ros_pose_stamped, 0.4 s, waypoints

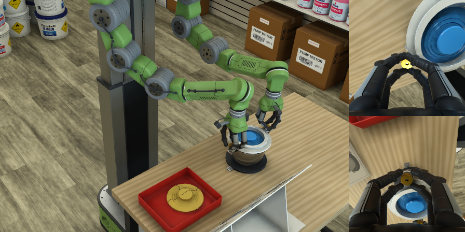R 520 42 973, 0 -1 -100, -97 23 0, 15, tips 18 -15 147, 18 16 146, -18 15 146, -18 -16 147. L 523 239 973, 0 0 -100, -53 -85 0, 0, tips 19 2 145, 18 -6 147, -18 -4 145, -18 7 147. Base. Camera 1319 -942 2049, -60 52 -60, 64 77 2
right_pose: {position: {x: 0.5201, y: 0.0418, z: 0.9726}, orientation: {x: 0.620, y: -0.784, z: 0.002, w: 0.003}}
right_gripper: {position: 0.0153}
right_thumb: {thumb_x: 0.0182, thumb_y: -0.0155, thumb_z: 0.1466}
right_index: {index_x: 0.0184, index_y: 0.0158, index_z: 0.1464}
right_middle: {middle_x: -0.0184, middle_y: 0.0152, middle_z: 0.1464}
right_ring: {ring_x: -0.0184, ring_y: -0.0159, ring_z: 0.1465}
left_pose: {position: {x: 0.5231, y: 0.2385, z: 0.9731}, orientation: {x: 0.961, y: -0.276, z: -0.002, w: 0.002}}
left_gripper: {position: 0.0000}
left_thumb: {thumb_x: 0.0192, thumb_y: 0.0016, thumb_z: 0.1448}
left_index: {index_x: 0.0184, index_y: -0.0059, index_z: 0.1474}
left_middle: {middle_x: -0.0184, middle_y: -0.0037, middle_z: 0.1448}
left_ring: {ring_x: -0.0184, ring_y: 0.0067, ring_z: 0.1470}
base: {forward: 0.0000, left: 0.0000, turn_left: 0.000}

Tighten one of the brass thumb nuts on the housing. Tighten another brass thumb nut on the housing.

right_pose: {position: {x: 0.5201, y: 0.0418, z: 0.9727}, orientation: {x: 0.626, y: -0.780, z: 0.001, w: 0.004}}
right_gripper: {position: 0.0121}
right_thumb: {thumb_x: 0.0182, thumb_y: -0.0125, thumb_z: 0.1466}
right_index: {index_x: 0.0184, index_y: 0.0138, index_z: 0.1464}
right_middle: {middle_x: -0.0184, middle_y: 0.0123, middle_z: 0.1470}
right_ring: {ring_x: -0.0184, ring_y: -0.0129, ring_z: 0.1465}
left_pose: {position: {x: 0.5231, y: 0.2383, z: 0.9732}, orientation: {x: 0.961, y: -0.277, z: -0.001, w: 0.002}}
left_thumb: {thumb_x: 0.0182, thumb_y: -0.0057, thumb_z: 0.1409}
left_index: {index_x: 0.0184, index_y: 0.0130, index_z: 0.1380}
left_middle: {middle_x: -0.0184, middle_y: 0.0089, middle_z: 0.1385}
left_ring: {ring_x: -0.0184, ring_y: -0.0109, ring_z: 0.1381}
base: {forward: -0.0001, left: 0.0002, turn_left: 0.000}
